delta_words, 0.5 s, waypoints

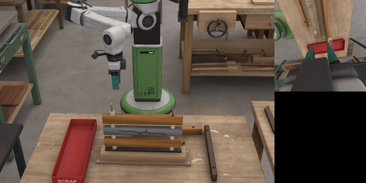R -111 847 1434, 1 100 0, -6 0 -100, 43. Base. Camera 1967, -1 53 85, 100 2 0

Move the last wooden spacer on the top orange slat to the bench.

R left 25 down 62 near 50 tipaway 0 B500499500
